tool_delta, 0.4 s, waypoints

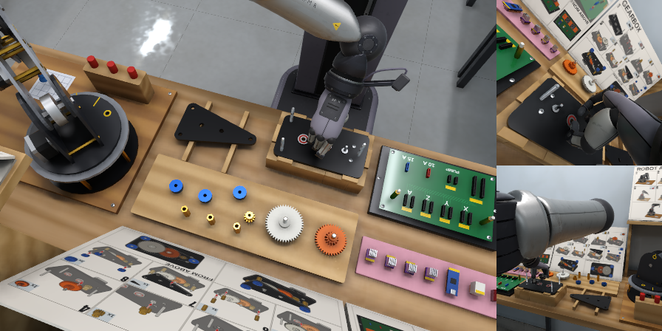R 135 607 319, 0 100 0, -48 0 -88, 6, tips 14 26 90, 15 53 91, 5 36 61, -8 34 54. Base. Camera 661, -2 91 42, 100 2 0

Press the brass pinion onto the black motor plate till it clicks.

R500499479500500500505t499497500i500503500m500500502r500500500 B500500500
